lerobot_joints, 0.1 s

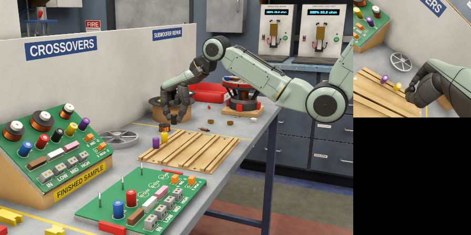R joints -28 19 99 -1 -78 1, 627 304 947, 5 2 -100, 90 44 6, 7, tips 19 38 148, 21 73 150, 8 54 77, -13 50 69. Torso joints 700. Base. Camera -332 948 1279, 79 -54 -28, -56 -83 0
{"j1.pos": -27.7, "j2.pos": 19.3, "j3.pos": 98.6, "j4.pos": -1.2, "j5.pos": -77.6, "j6.pos": 1.5, "grip.pos": 6, "thumb_x.pos": 19.1, "thumb_y.pos": 37.5, "thumb_z.pos": 148.3, "index_x.pos": 21.1, "index_y.pos": 72.7, "index_z.pos": 149.7, "middle_x.pos": 8.0, "middle_y.pos": 53.7, "middle_z.pos": 76.8, "ring_x.pos": -13.2, "ring_y.pos": 50.0, "ring_z.pos": 68.6, "t1.pos": 700.1, "forward.pos": 0.0, "left.pos": 0.0, "turn_left.pos": 0.0}

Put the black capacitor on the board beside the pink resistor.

{"j1.pos": -34.0, "j2.pos": 17.5, "j3.pos": 101.0, "j4.pos": -5.6, "j5.pos": -78.6, "j6.pos": 7.6, "grip.pos": 0, "thumb_x.pos": 21.3, "thumb_y.pos": 52.1, "thumb_z.pos": 144.2, "index_x.pos": 23.0, "index_y.pos": 59.3, "index_z.pos": 145.4, "middle_x.pos": 8.0, "middle_y.pos": 53.8, "middle_z.pos": 76.4, "ring_x.pos": -14.2, "ring_y.pos": 52.0, "ring_z.pos": 67.6, "t1.pos": 700.2, "forward.pos": 0.0, "left.pos": 0.0, "turn_left.pos": 0.0}
